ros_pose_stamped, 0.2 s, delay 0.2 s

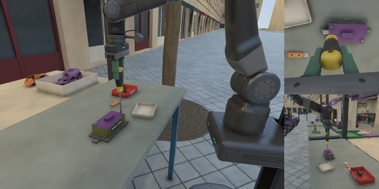R 565 32 226, 1 -1 -100, 16 99 0, 31. Base. Camera 364 643 404, 16 -91 -38, -99 -17 0
pose: {position: {x: 0.5649, y: 0.0318, z: 0.2259}, orientation: {x: 0.080, y: 0.997, z: -0.003, w: 0.008}}
gripper: {position: 0.0312}
base: {forward: 0.0000, left: 0.0000, turn_left: 0.000}

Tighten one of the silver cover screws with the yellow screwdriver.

pose: {position: {x: 0.5635, y: 0.0301, z: 0.2242}, orientation: {x: 0.507, y: 0.862, z: -0.006, w: 0.006}}
gripper: {position: 0.0000}
base: {forward: 0.0000, left: -0.0001, turn_left: 0.000}
